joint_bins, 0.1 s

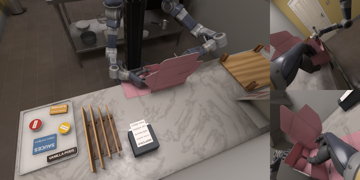R joints 41 22 -31 87 95 -61 17, 546 -112 894, 2 100 3, 100 -2 0, 45, tips 19 6 125, 17 88 126, 6 44 69, -10 41 61, -21 40 55. L joints 42 63 -52 72 111 -90 -65, 510 127 903, -1 -44 -90, 2 90 -44, 43, tips 15 -18 125, 21 -76 126, 4 -76 126, -13 -77 122, -28 -79 109. Torso joints 440. Base. Camera 1029 -407 1567, -52 20 -83, 33 94 3

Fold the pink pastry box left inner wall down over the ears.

128 128 128 128 128 128 128 123 128 127 128 128 128 128 128 128 129 128 128 129 128 128 129 128 128 128 128 128 128 128 125 128 128 128 128 128 128 128 128 128 128 128 128 128 128 128 128 128 128 128
